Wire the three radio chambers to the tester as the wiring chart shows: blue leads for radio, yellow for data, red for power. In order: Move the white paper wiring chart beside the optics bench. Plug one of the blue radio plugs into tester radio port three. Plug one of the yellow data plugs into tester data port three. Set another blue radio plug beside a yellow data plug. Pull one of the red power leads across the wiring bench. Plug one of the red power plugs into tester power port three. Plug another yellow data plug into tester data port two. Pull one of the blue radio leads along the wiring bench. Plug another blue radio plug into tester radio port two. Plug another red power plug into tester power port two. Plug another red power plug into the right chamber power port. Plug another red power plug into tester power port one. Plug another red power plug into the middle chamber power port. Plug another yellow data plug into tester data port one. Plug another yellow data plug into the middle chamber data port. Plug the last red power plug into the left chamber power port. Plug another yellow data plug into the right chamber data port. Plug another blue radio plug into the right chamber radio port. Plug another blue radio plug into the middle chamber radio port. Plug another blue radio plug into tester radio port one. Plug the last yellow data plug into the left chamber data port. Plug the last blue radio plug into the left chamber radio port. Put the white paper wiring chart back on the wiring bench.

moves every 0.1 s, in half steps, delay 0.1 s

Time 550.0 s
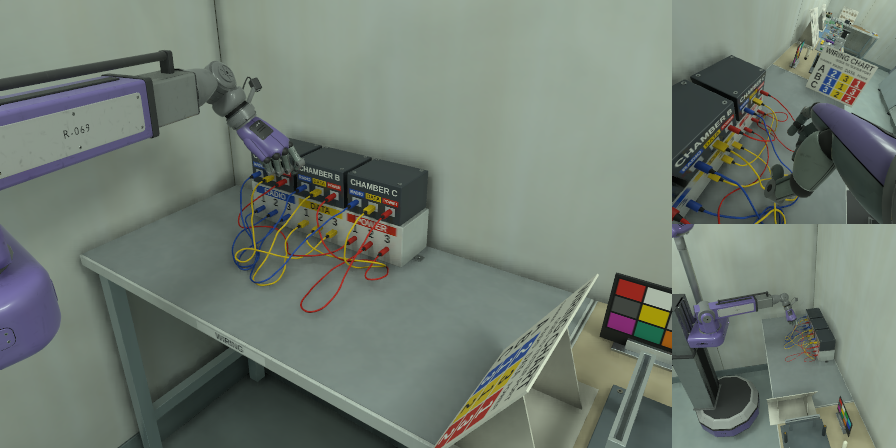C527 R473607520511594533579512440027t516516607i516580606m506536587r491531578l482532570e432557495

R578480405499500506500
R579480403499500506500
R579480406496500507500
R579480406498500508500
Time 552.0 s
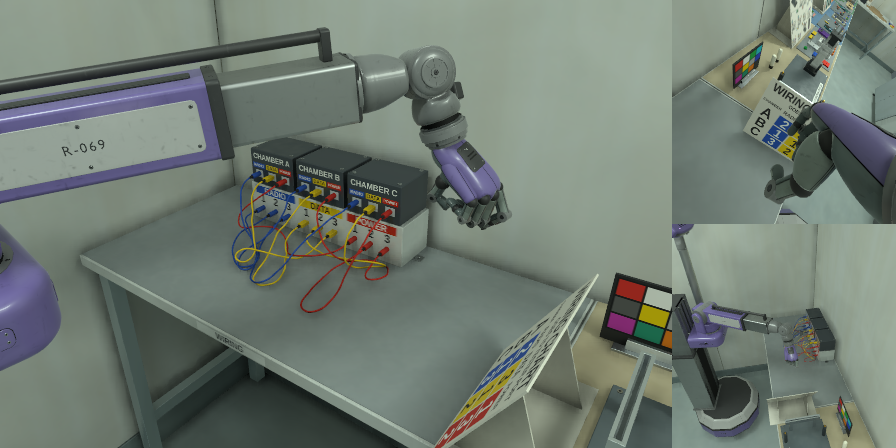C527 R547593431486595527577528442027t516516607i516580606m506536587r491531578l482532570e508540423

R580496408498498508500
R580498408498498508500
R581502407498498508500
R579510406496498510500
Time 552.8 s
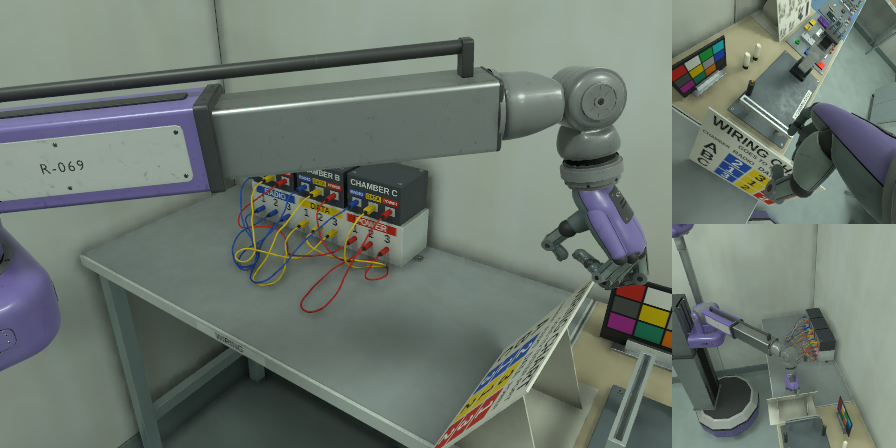C527 R576597396471593523574538444027t516516607i516580606m506536587r491531578l482532570e543542397

hold
hold
hold
hold
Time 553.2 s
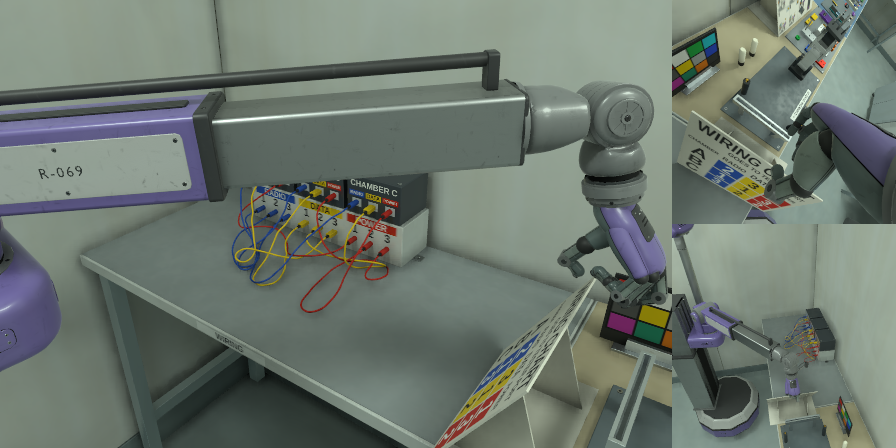C527 R577599395470593523573538444027t516516607i516580606m506536587r491531578l482532570e544543396

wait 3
R496496502
hold
R497498501
hold
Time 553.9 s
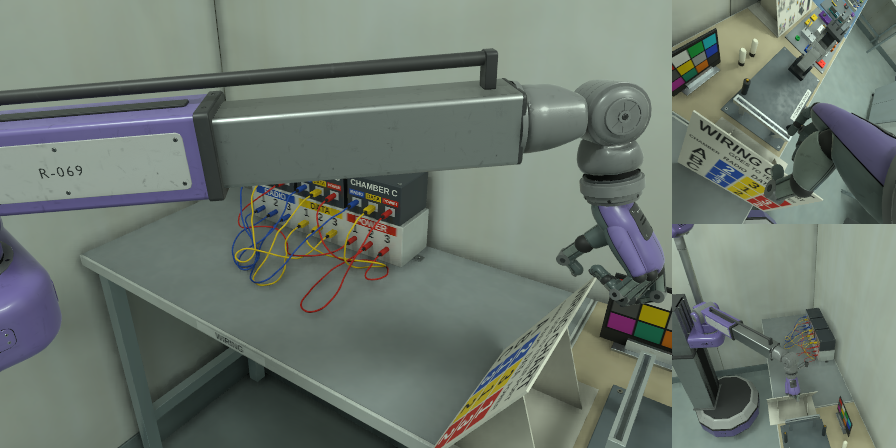C527 R577599396470593523573538444027t516516607i516580606m506536587r491531578l482532570e544543396

hold
Rt500499501i500501502m500500501
Rt501496505i500507508m499505509
Rt502488511i502515512m498520526
Rt500480513i506521509m499549534
Rt497480509i505515504m501558524
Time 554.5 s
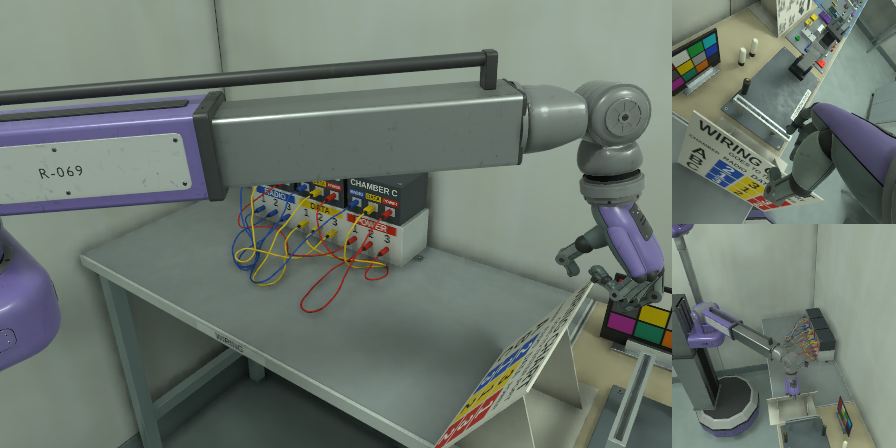C527 R577599395470593523573538444048t517507616i517592617m505549607r491531578l482532570e544543396

Rt499488503i505507501m502540510
Rt501494501i503502500m502524500
Rt501498500
Rt499499500
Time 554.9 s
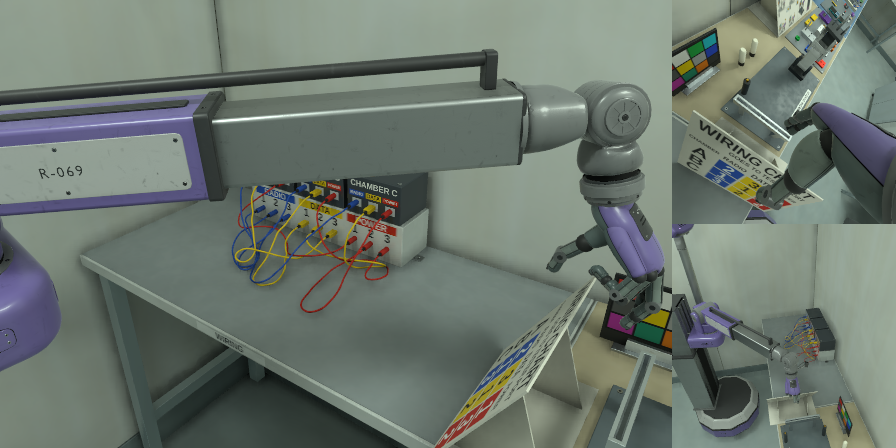C527 R577599395470593523573538444093t517491622i523603619m506602624r491531578l482532570e544543396

R497504501t498505500i500497501m500496500
R497516501t499509500i500494502m500492500
R497524501t500511500i500492503m500489500
R498524499t500511500i500493502m500489500
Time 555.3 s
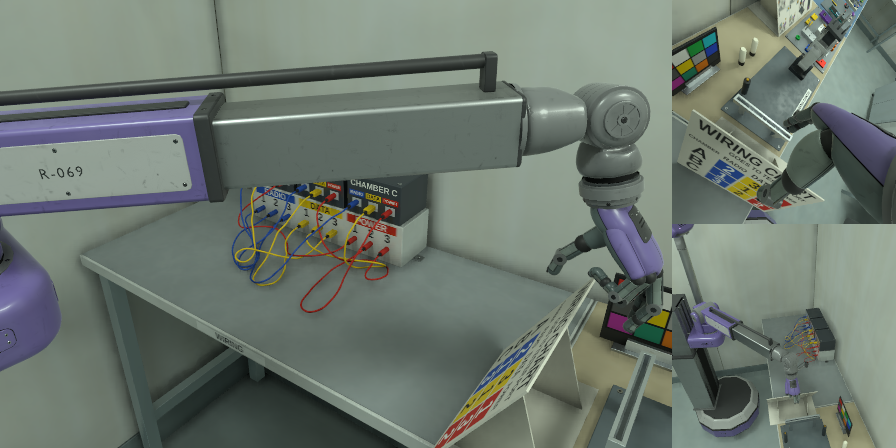C527 R577601396470593523573538444087t515497622i524599620m507599623r491531578l482532570e544545396

R498516499t500511500i500494502m500489500
R498510499t500511500i500493502m500489500
R497504501t500508500i500491501m500489500
Rt500506500i500490501m500489500
